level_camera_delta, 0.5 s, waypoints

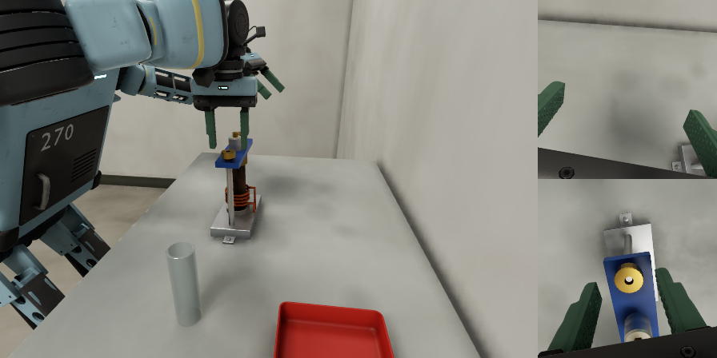R -77 185 575, 0 100 0, -100 0 4, 51. L 14 133 882, 70 67 -25, -33 0 -94, 110. Base. Camera 1251, 0 42 91, 100 -1 0

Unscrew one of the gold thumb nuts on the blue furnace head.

R499522500501502500500 L500500500 B500500500
